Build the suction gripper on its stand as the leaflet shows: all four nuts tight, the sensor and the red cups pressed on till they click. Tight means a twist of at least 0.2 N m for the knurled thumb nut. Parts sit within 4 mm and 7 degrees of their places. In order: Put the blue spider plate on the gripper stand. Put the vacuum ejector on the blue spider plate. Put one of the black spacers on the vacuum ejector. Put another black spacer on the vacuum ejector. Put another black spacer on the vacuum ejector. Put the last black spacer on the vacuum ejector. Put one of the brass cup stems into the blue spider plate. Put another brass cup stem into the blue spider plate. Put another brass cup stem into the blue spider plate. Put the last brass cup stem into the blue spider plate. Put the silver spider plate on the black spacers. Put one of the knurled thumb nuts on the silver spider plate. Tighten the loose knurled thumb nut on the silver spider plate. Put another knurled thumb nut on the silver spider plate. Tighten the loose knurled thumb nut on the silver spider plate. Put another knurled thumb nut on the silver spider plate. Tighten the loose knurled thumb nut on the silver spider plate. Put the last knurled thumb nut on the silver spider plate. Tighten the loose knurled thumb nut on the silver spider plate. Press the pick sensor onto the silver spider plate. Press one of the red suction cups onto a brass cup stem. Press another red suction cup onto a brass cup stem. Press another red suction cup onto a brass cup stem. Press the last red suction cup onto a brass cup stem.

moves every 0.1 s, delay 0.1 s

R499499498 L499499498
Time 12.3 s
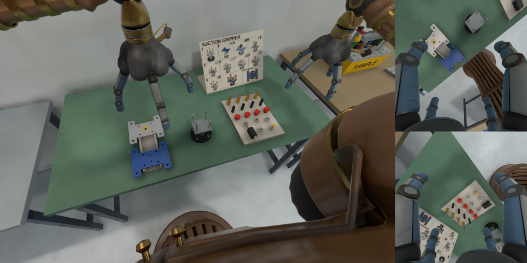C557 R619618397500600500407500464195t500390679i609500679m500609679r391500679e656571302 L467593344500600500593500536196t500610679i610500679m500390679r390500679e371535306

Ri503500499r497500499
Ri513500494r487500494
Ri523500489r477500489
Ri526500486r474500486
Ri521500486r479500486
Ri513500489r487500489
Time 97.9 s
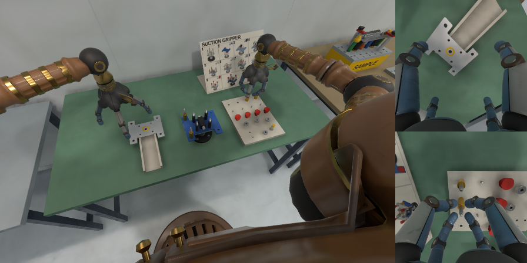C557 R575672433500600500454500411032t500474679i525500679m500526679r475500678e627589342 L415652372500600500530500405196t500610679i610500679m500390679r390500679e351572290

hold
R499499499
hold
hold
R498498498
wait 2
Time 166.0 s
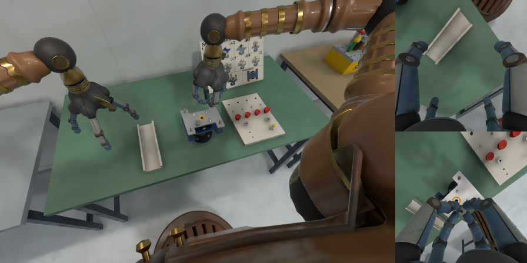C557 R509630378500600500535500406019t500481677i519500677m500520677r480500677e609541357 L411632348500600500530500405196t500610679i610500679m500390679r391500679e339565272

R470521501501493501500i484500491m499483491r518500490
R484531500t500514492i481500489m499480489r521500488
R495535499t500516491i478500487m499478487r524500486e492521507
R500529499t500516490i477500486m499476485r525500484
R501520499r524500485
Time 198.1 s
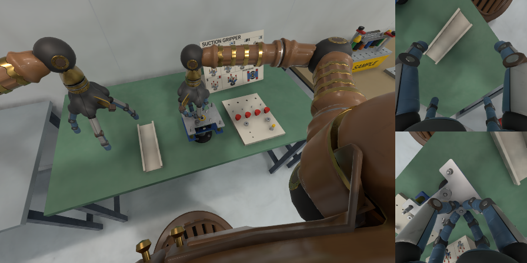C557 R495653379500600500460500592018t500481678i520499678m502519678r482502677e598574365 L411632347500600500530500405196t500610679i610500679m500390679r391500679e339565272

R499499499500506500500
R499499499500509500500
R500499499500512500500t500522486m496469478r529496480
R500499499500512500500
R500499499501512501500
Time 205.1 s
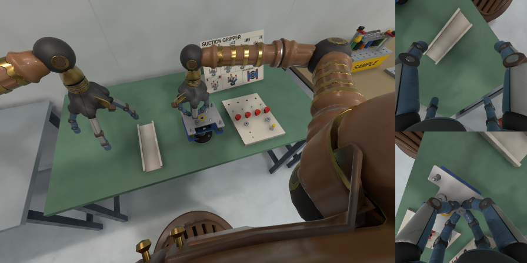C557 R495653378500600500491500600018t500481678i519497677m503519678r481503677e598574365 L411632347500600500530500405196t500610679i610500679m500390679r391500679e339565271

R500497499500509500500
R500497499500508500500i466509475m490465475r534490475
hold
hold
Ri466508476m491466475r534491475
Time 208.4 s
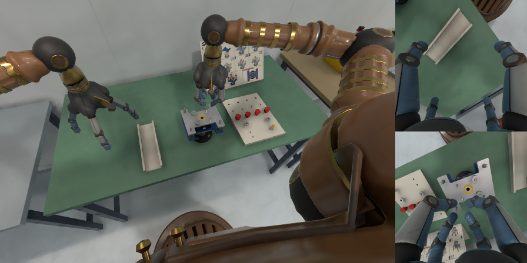C557 R513633380500600500427500569033t500474678i527500679m500526678r474500678e615565357 L411631347500600500530500405196t500610679i610500679m500390679r391500679e339565272

R529511502500459499500
R528511502501460499500e518503485
R528511502501460499500e518503484
R528511501500460499500e519504483
R528511501500460500500e517503483
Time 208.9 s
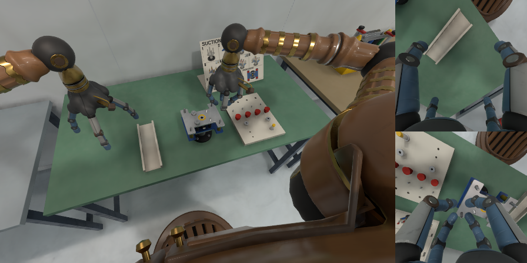C557 R529640382500600500400500497033t500474678i527500679m500526678r474500678e627568347 L411632348500600500530500405196t500610679i610500679m500390679r391500679e339565272

R529511501500460500500e516502483
R528510502501460499500e515501484
R528510502501461499500e514500484
R527510501500461500500e513500484
R526510501500461500500e513500484
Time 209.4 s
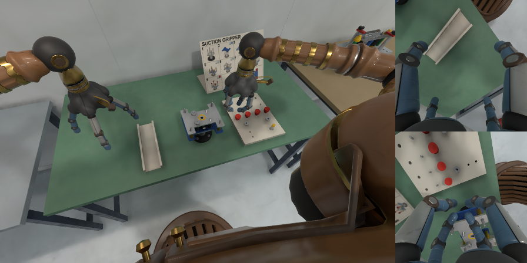C557 R545647383500600500430500428033t500474678i527500679m500526678r474500678e637569336 L411632348500600500530500405196t500610679i610500679m500390679r391500679e339565272

R527511501501462499500e511501485
R526511502501461500500e511499485
R523513501501461500500
R521517500501464499500
R518520500500468499500
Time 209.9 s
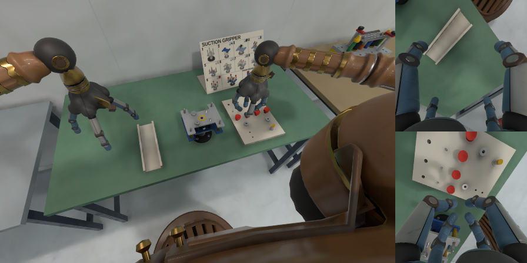C557 R559654385499600500498500400033t500474678i527500679m500526678r474500678e645569326 L411632348500600500530500405196t500610679i610500679m500390679r391500679e338566272

R514527500500480500500
R510533501
R505530499e498516500
R501522499e497510503
R500511499e497507503
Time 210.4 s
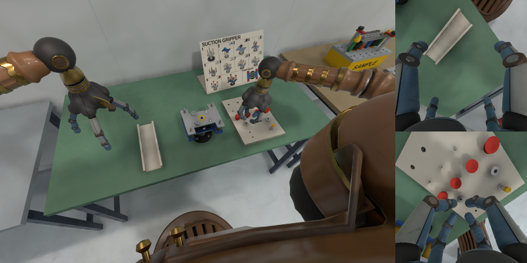C557 R566670386499600499529500404033t500474678i527500679m500526678r474500678e646577322 L410632348500600500530500405196t500610679i610500679m500390679r391500679e338566272

R499503498
hold
hold
hold
hold
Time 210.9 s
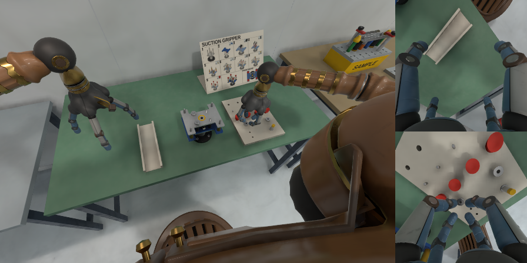C557 R566673386500600500529500404033t500474678i527500679m500526678r474500678e646578322 L410632348500600500530500405196t500610679i610500679m500390679r391500679e338565272

hold
R499498499
hold
R499499499
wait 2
R499505500
R499512501
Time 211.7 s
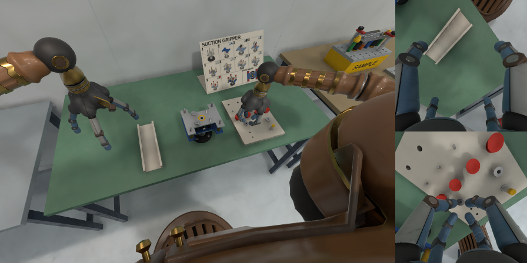C557 R566673386500600500529500404033t500474678i527500679m500526678r474500678e646578323 L411632348500600500530500405196t500610679i610500679m500390679r391500679e339566272

R499516500
R500516499
R500514499
R499511499t500502500i498500500m500498500r502500500
R499507499t500504500i495500500m500496500r504500500
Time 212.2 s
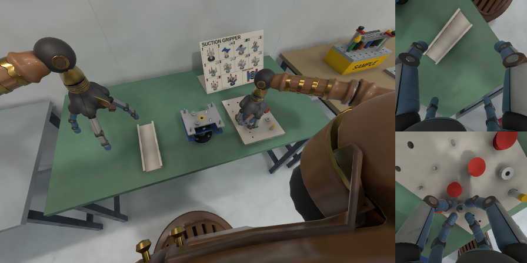C557 R566682386500600500529500404033t500474678i527500679m500526678r474500678e645583323 L410632348500600500530500405196t500610679i610500679m500390679r391500679e338565272

R499504499t500504500
Rt500504500i495500500m500496500r504500500
Rt500503499i495500498m500496498r504500498
Rt500510495i485500492m500485492r515500492
R500497498t500515491i477500486m500477486r523500486
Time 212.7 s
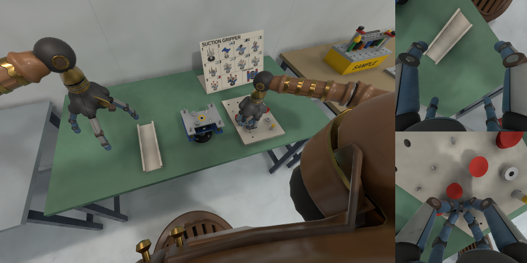C557 R566684386500600500529500404023t500479678i521500678m500522678r479500678e644585323 L410632348500600500530500405196t500610679i610500679m500390679r391500679e339565272

R500488498t500515491m500478487
R499478499t500515491i477500486m500477487r523501487
R498467499t500516490i476500485m501476485r524501485
R496459497m501475485r525501485e501474505
R489455495500499500500i476499485e498475508
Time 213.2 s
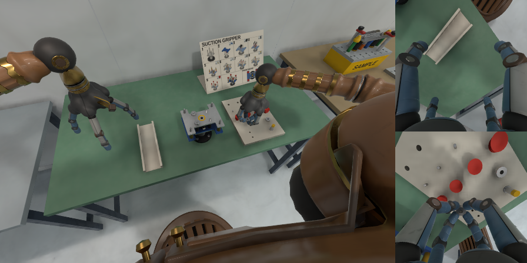C557 R565673386500600500529501404019t500481677i519500677m499520677r480499677e645580323 L410632348500600500530500405196t500610679i610500679m500390679r391500679e338565272

R482455493t500516490i475499484r525501484e495477511
R474460491499498500500m502474484r526501484
R467465490499496500500
R462471488500496500500
R459475486500496500500
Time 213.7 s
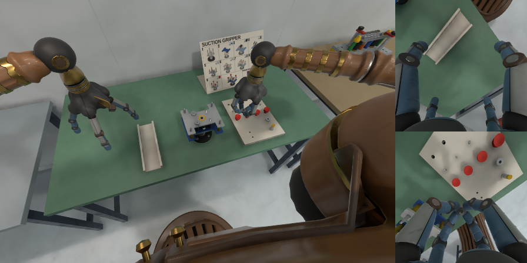C557 R552651382500600501533501406019t500481677i519500677m500520677r480499677e643568329 L410632348500600500530500405196t500610679i610500679m500390679r391500679e339566272

R458476486499496500500e476488530 Le501501502
R458477486499496500500e474487530
R458477486500496500500e473489529
R457478485500496500500e471490529
R458486485499496500500e466495530
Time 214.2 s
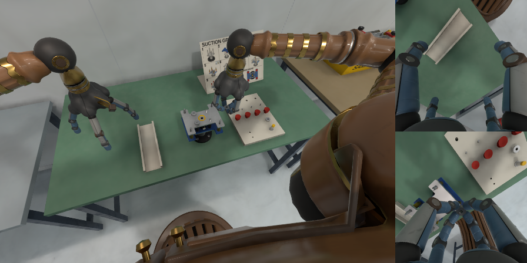C557 R529639375500600501540501408019t500481677i519500677m500520677r480499677e631561343 L411632348500600500530500405196t500610679i610500679m500390679r391500679e339566272

R460497487499496500500t500517490i475498484r526502484e467502528
R472513491e475510520
R486527494500499501500e487518510
R495527497
R500519498
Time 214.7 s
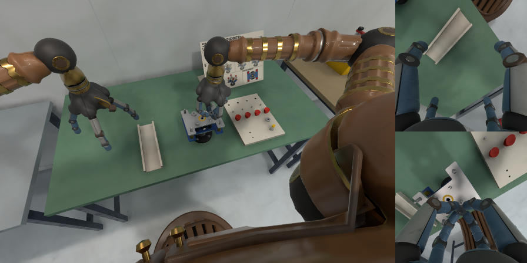C557 R514644370501600500544499410019t500481677i519500677m500520677r480500677e617563355 L411632347500600500530500405196t500610679i610500679m500390679r391500679e339565272

R501509499
R500503499
hold
hold
hold
hold
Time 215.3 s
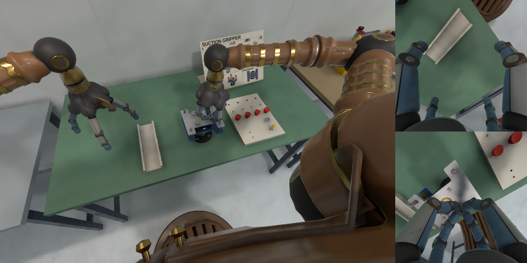C557 R514648370500600500544500410019t500481677i519500677m500520677r480500677e617567355 L411632348500600500530500405196t500610679i610500679m500390679r391500679e339565272

R500500499
R500502500
R500504499
R500504499
R500503499
R500503499
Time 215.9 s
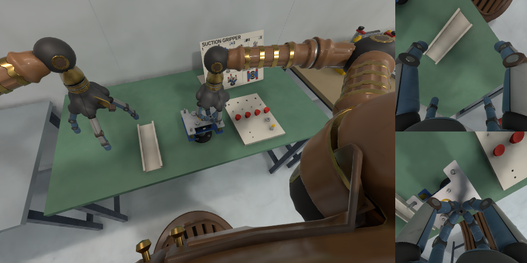C557 R514650370500600500544500410019t500481677i519500677m500520677r480500677e617568355 L411632348500600500530500405196t500610679i610500679m500390679r391500679e339565272

R500504499
R500504499
R500503499
R500502499
R500500499
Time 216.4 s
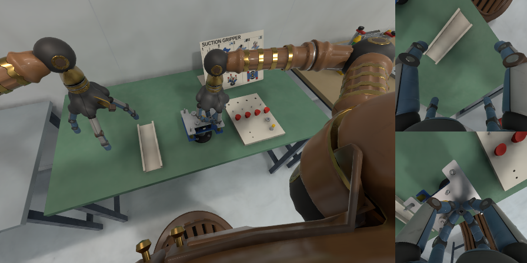C557 R514652370500600500544500410019t500481677i519500677m500520677r480500677e617569355 L411632348500600500530500405196t500610679i610500679m500390679r391500679e339565272

hold
hold
Rt500508496i487499493m500487493r513501493
Rt500499500i499500500m500499500r501500500
Ri501500500m500501500r499500500
Rt500499500i501500500m500501500r499500500
Rt500499499i501500499m500501499r499500499
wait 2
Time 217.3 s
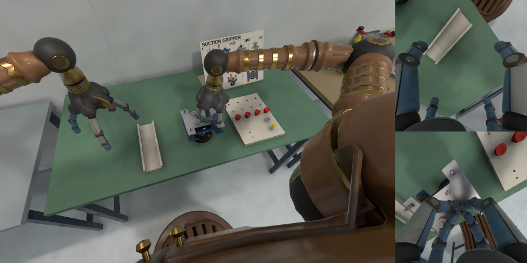C557 R514652370500600500544500410025t500479677i522500677m500523678r478500677e617569355 L411632348500600500530500405196t500610679i610500679m500390679r391500679e339565272

hold
R500498499
R500494499
R500491498t500500503i499500502m500498502r501500502
R500489498
R500491499500491500500t500502501i497500501m500497501r502500501
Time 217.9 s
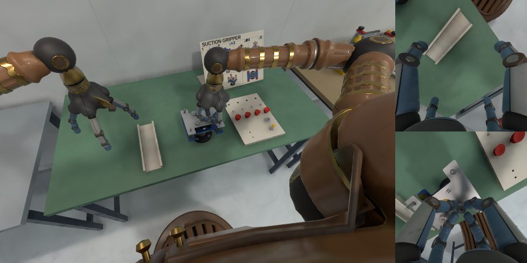C557 R514650370500600500544500410025t500478678i522500678m500523679r478500678e617568355 L411632348500600500530500405196t500610679i610500679m500390679r391500679e339565272

R500495499500474500500i496500499m500496499r503500499e497493502
R500498499500463500500t500509495i487500493m500487493r513500493e498492502
R500499499500460500500t500502499i497500499m500497499r502500499
R500500499500469500500t500505497i492500495m500491495r508500496
R500499499501485500500t500509495i487500492m500487492r512500493
